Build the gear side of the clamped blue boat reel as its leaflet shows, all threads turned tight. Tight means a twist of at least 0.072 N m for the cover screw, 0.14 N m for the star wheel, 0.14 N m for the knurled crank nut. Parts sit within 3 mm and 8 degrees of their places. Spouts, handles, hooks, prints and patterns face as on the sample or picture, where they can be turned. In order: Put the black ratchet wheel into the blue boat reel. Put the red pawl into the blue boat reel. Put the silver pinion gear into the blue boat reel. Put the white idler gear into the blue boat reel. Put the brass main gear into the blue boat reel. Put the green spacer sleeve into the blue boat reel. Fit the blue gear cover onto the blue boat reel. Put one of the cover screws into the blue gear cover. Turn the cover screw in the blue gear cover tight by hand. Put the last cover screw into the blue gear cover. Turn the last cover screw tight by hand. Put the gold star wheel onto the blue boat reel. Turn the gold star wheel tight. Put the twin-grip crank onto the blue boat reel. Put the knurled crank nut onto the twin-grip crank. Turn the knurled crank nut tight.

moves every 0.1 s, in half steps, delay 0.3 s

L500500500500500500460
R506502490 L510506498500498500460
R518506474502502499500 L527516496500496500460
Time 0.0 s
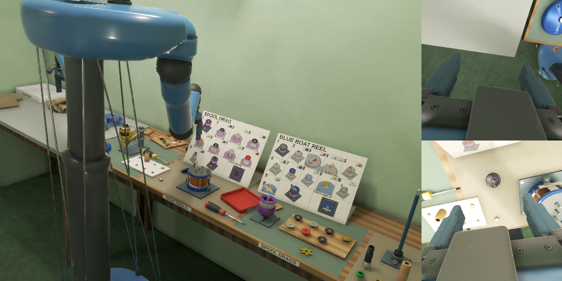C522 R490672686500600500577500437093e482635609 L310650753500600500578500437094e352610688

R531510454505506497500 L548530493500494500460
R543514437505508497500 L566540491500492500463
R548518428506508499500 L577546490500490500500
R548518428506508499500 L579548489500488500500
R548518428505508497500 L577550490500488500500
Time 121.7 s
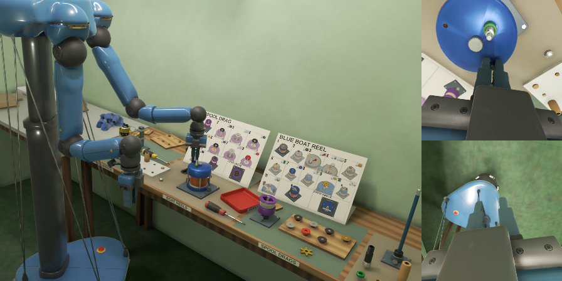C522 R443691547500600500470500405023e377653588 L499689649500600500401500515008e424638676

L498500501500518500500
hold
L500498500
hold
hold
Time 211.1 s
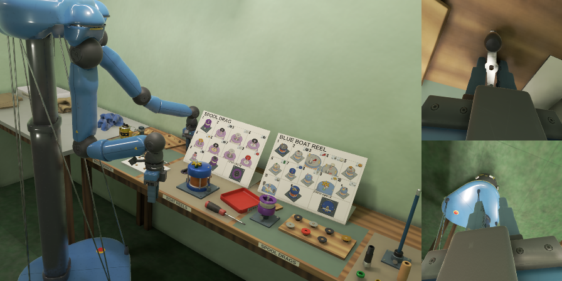C522 R462691559500600500485500401023e391653588 L490720752500600501589500455021e423633717

L500486500
L500470500
L500450500
L498430501
L497418499
L496414500
L490416498498502501500
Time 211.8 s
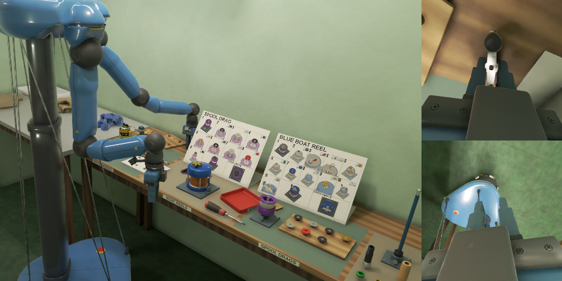C522 R462691559500600500485500401023e391653588 L490713752500600501589500455021e421635716

L484422499
L481442498500502500500
L478462495500504500500
L474470483501510497500
L470472470502518495500
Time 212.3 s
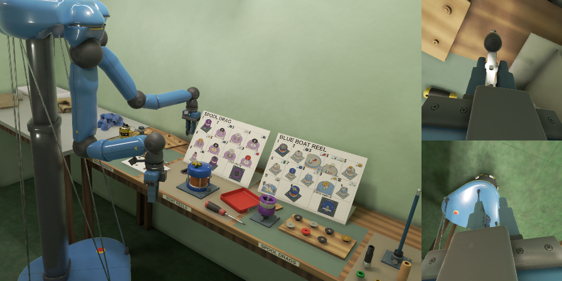C522 R462691559500600500485500401023e391653588 L488690751501600500589500454021e417638714

L470472450503528492500
L473474438506534488500
L480480443506530490500
L487488455504524494500
L492490455504524494500
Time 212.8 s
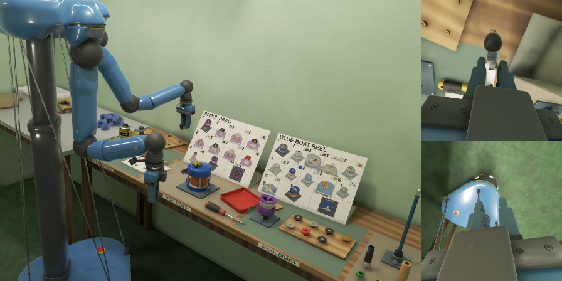C522 R462690559500600500485500401023e391653588 L480681745505600502581497442021e408644709

L492488446506528493500
L497486433507534492500
L500484420508540494500
L508486414507540497500
L514488413506540499500
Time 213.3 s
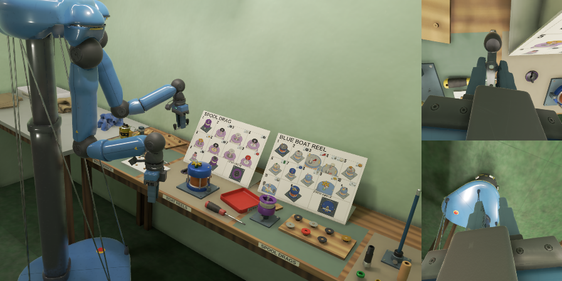C522 R463691559500600500485500401023e391653588 L476677730514599505563495422021e398649701

L522492416504538503500
L529494417503538505500
L532494418503538505500
L532492418502536504500
L532494418502536504500
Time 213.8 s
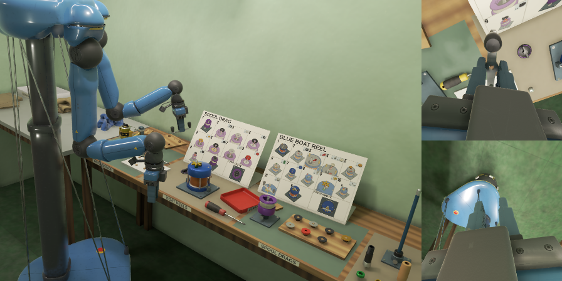C522 R462690558500600500485500401023e391653588 L479674707518598505529499404021e396650694

L531494417502536504500
L529492417502536504500
L530492419502538504500
L532494418502538504500
L532494418500536504500
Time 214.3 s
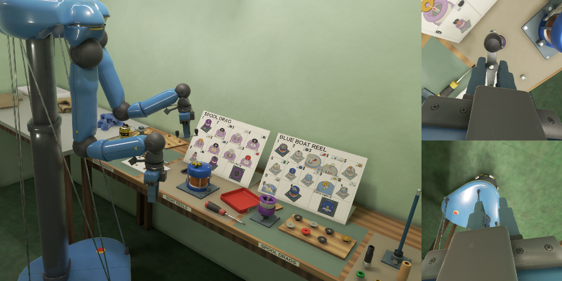C522 R462690559500600500485500401023e391653588 L487672684515599502494503400021e406647688

L530492419500536504500
L530492419502538504500
L528494420502538504500
L524496424500534504500
L516496441500526504500
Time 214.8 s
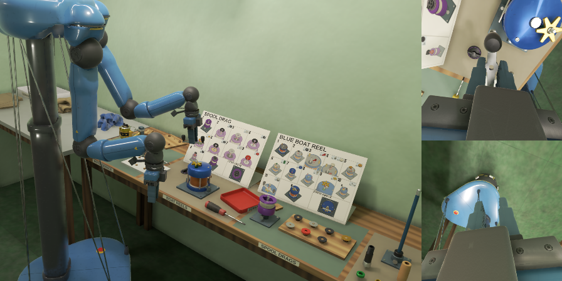C522 R462691559500600500485500401023e391653588 L496670661511599499459503409021e417641680

L509500458502520504500
L502514463503516505500
L498530463502512508500
L496538469502508508500
L496538478503504505500
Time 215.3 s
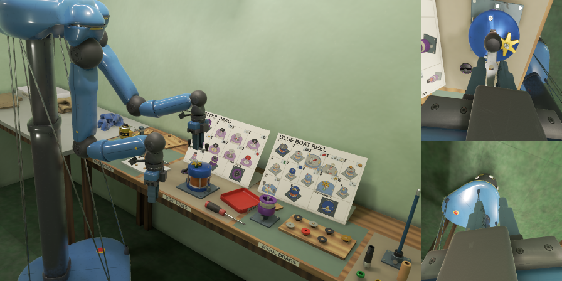C522 R462691558500600500485500401023e391653588 L501670642506600498434503425021e426633671

L498522487
hold
hold
L499500503
hold
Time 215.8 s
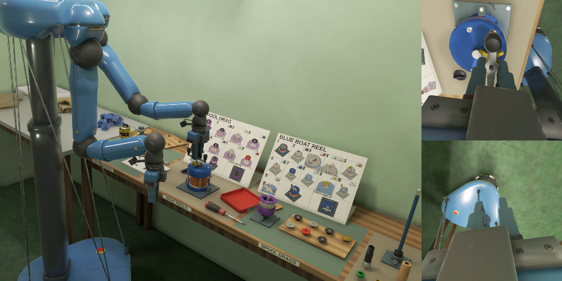C522 R462691559500600500485500401023e391653588 L501678635500600500429500430021e428630667

L500504500
L503508501
L501510502
L501510502
L500510500
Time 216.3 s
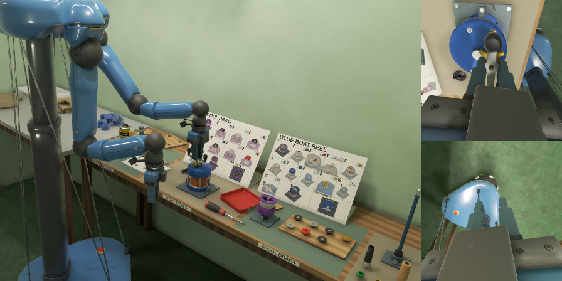C522 R462691559500600500485500401023e391653588 L501679635500600500429500430021e428630667

L500510500
L500510500
L500510500
hold
hold
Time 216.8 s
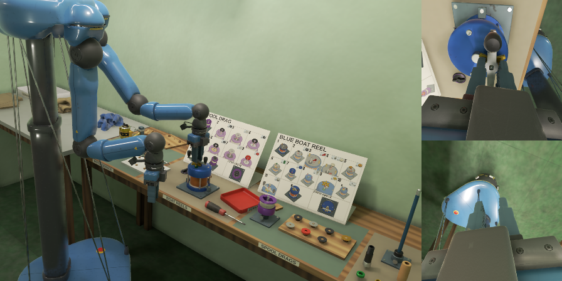C522 R462690559500600500485500401023e391653588 L501682635500600500429500430021e428630667

L498500501500500500510
L498500501500500500506
hold
hold
L500500500
hold
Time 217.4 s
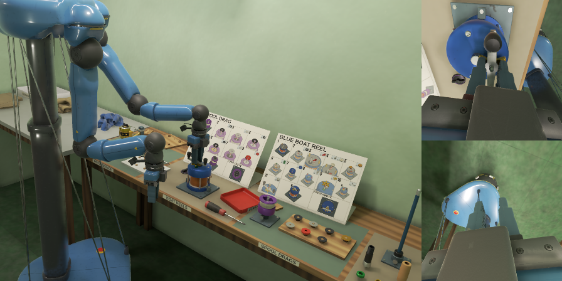C522 R462691559500600500485500401023e391653588 L501683635500600500429500430021e428631667

hold
hold
L500478500
L498456501
L496444500
L490444498500500500518
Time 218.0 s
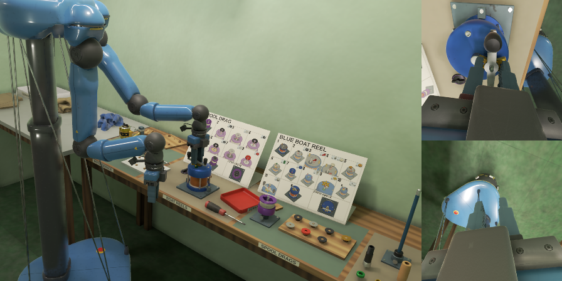C522 R462691559500600500485500401023e391653588 L501683635500600500429500430027e428630667

L469462495
L444488494
L427510491
L422522490
L446526495501498502500
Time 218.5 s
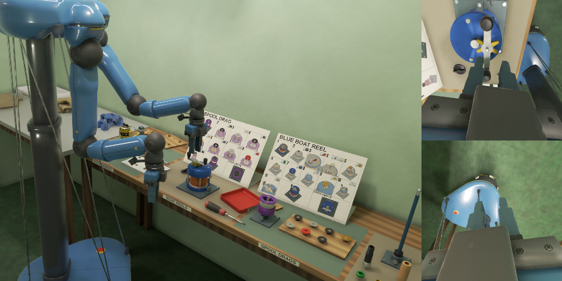C522 R462691559500600500485500401023e391653588 L498671635501600500429500430027e426631667

L471528500
L473534513
L460538528
L443532547
L428526563
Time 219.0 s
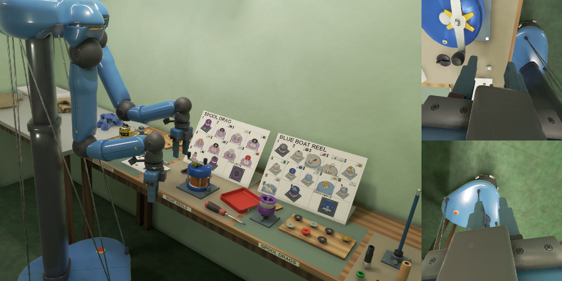C522 R462690559500600500485500401023e391653588 L481677634500600500430500429045e414640669

L426532564
L436544557
L455562541
L474576524
L487582510500498500500
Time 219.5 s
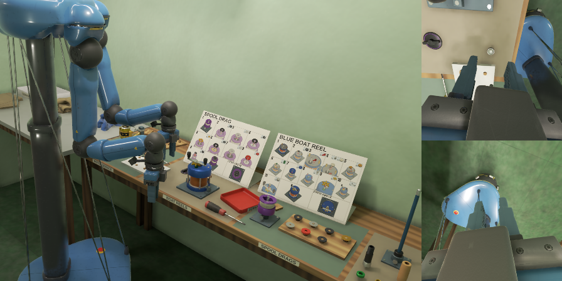C522 R462690559500600500485500401023e391653588 L464687648500600500430500429045e397649680

L495580504
L498564501
L500544500500500500500
L500522500
hold
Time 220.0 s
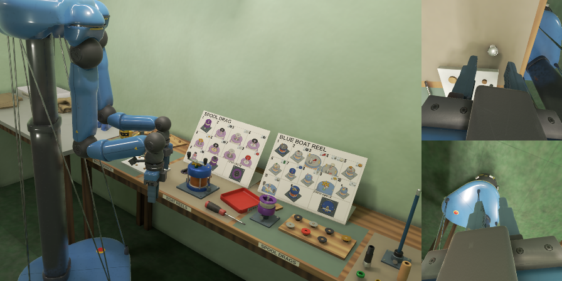C522 R462691559500600500485500401023e391653588 L459708653500600500430500428045e386652685

hold
L502510495500500500480
L505520491
L504522494
L501520497
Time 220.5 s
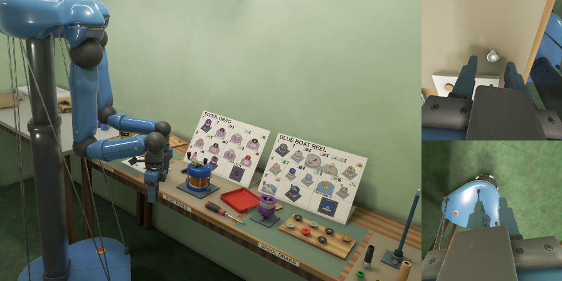C522 R462691559500600500485500401023e391653588 L459712653500600500430500428045e386652685

L500520500
L500516500
L498508501
hold
L500500500
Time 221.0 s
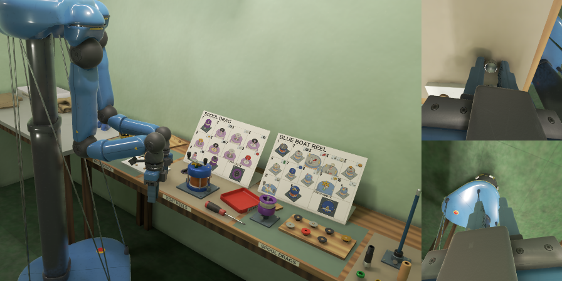C522 R462691559500600500485500401023e391653588 L460718652500600500430500428025e387651685

L500500500500500500475
L500500500
hold
hold
hold
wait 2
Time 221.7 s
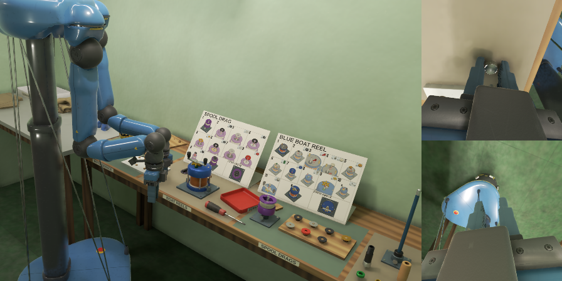C522 R462691559500600500485500401023e391653588 L460719652500600500430500428022e387651685

hold
L500484500
L500468500
L500448500
L500434500
L500426500
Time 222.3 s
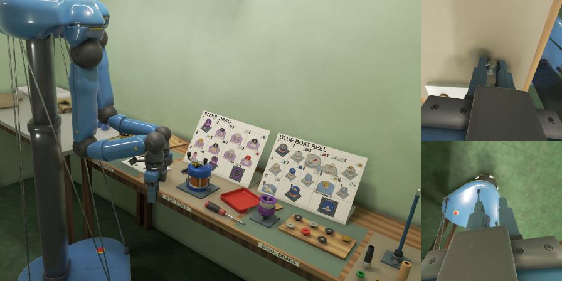C522 R462691559500600500485500401023e391653588 L460717652500600500430500428018e387652685

L500426500
L501424497500498500500
L508424494500494500500
L526432481501480502500
L541446469501470502500
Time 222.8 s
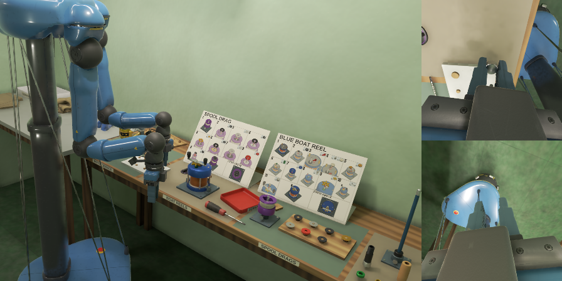C522 R462691559500600500485500401023e391653588 L460698652500600500430500428018e387651685

L540466468500470500500
L535486472500474500500
L539492470500470500500
L548490462499462498500
L562486448499448498500
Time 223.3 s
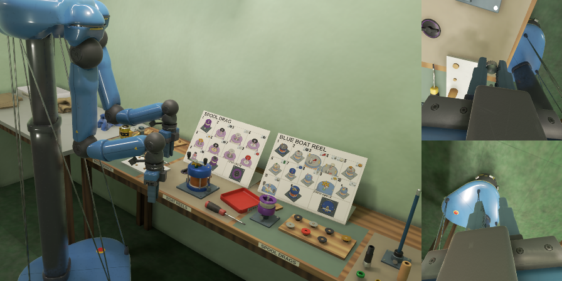C522 R462691559500600500485500401023e391653588 L467684646500600500445500416018e398648679

L570480438500436500500
L559472439500434500500
L539468446499440498500
L512470465499456498500
L498472486499468498500
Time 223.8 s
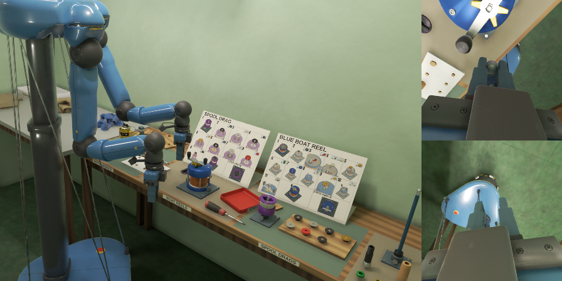C522 R462690559500600500485500401023e391653588 L483679632499600501493500400018e413640670

L510472506499460498500
L531472523498446501500
L556480538499440503500
L568494545500444500500
L552514535502462499500
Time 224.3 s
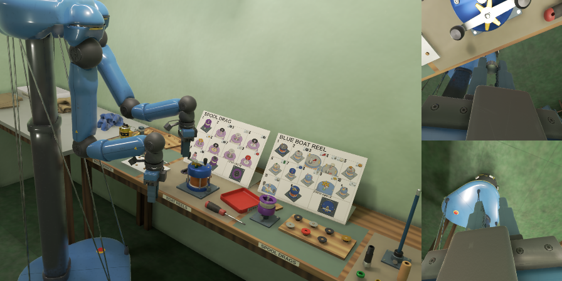C522 R462690559500600500485500401023e391653588 L488671627501600500536500407018e420635664

L529532519500480500500
L511536508499492498500
L501532502
L497520499
hold
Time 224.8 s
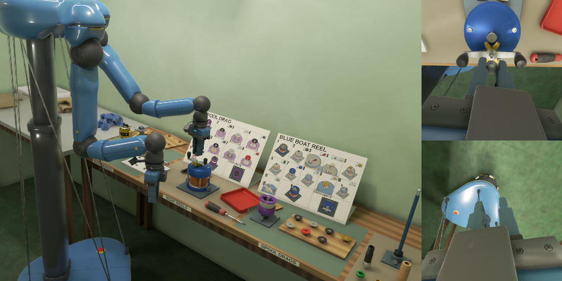C522 R463691559500600500485500401023e391653588 L501674635499600500568500427018e429629666

hold
hold
L500504500
L500508500
L500510500
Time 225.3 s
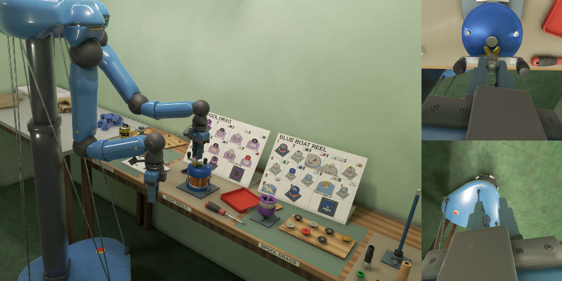C522 R462691559500600500485500401023e391653588 L501678635500600500568500427018e428630667

L500508500
L500508500
L499508498
L499504498
hold
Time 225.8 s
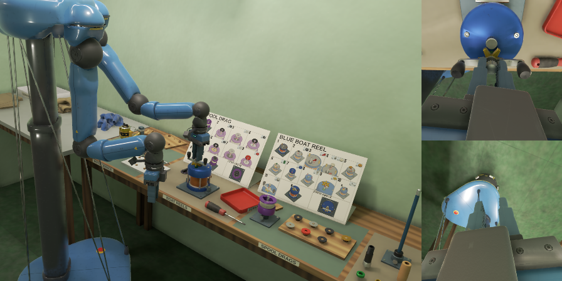C522 R462690559500600500485500401023e391653588 L501680635500600500568500426018e428630667

hold
L499502498500530500500
L499502498500562500500
L499502498500588500500
L499502498500606500500
L499502498500612500500
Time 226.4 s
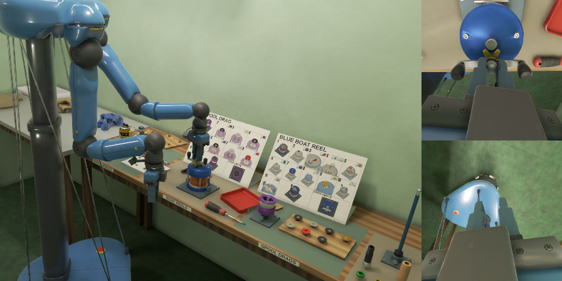C522 R462690559500600500485500401023e391653588 L501681635500600500561500421018e428630667

L499502498498614501500
L499502498498614501500
L499502498500614500500
L499502498500614500500
L497502499500614500500
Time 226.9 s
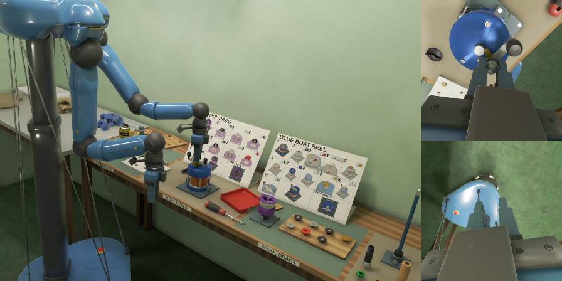C522 R462690559500600500485500401023e391653588 L501681635500600500470500405018e428630667

L497500499500614500500
L497500499501614502500
L498500501501614502500
L500500500500606500510
L500500500500574500507
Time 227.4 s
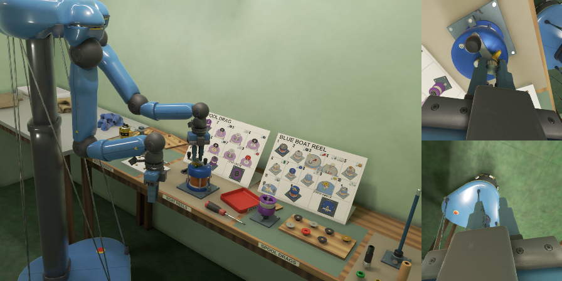C522 R462691559500600500485500401023e391653588 L501681635500600500402500483018e428630667

L500500500501542502500
L500500500501518502500
hold
hold
hold
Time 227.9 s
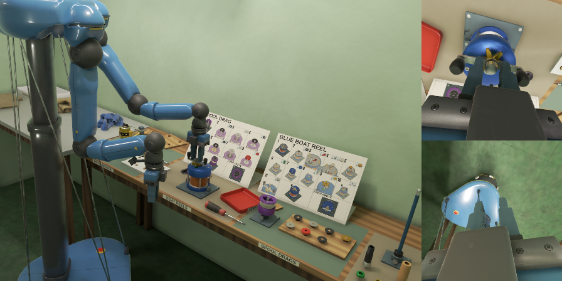C522 R462690559500600500485500401023e391653588 L501681635500600500418500557028e428630667

hold
L509498514
L518500525500500500475
L519504526
L515506522
L511504510
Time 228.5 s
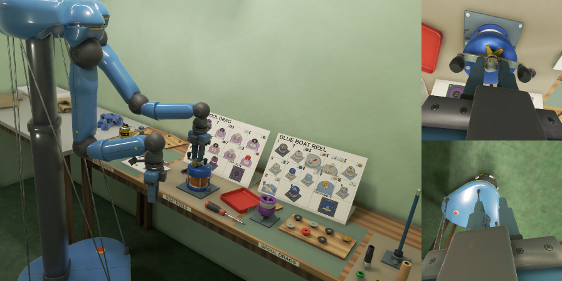C522 R462690559500600500485500401023e391653588 L502681637500600500420500560025e429630667

L509500500
L508498494
L506500490
L504500485
L499498479
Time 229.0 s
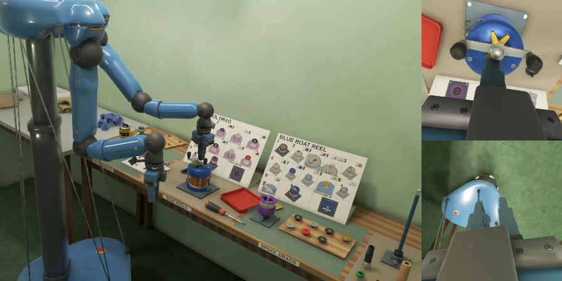C522 R462690559500600500485500401023e391653588 L506682640500600500420500560000e431628668

L489498472
L477498465
L466498461
L462498467
L464498489
